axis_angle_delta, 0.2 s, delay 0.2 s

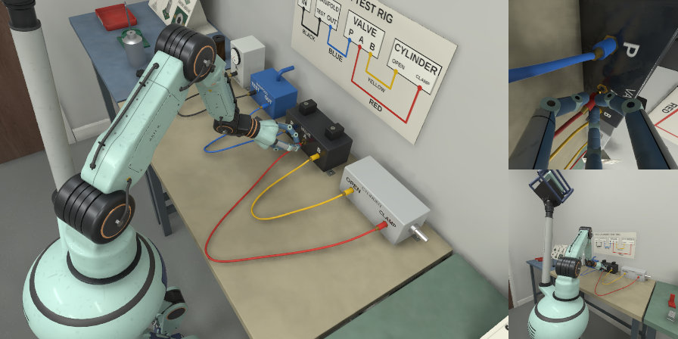R 583 194 50, 83 -27 -49, 37 -40 84, 12, tips 0 -16 146, 9 6 145, -13 9 146. Base. Camera 45 -589 924, 31 61 -73, 90 -43 2

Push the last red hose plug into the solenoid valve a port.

position: 0.6 0.0 0.1; gripper: 0.8; thumb: 0.0 0.3 -0.1; index: 0.0 0.0 0.0; middle: 0.3 -0.4 -0.2
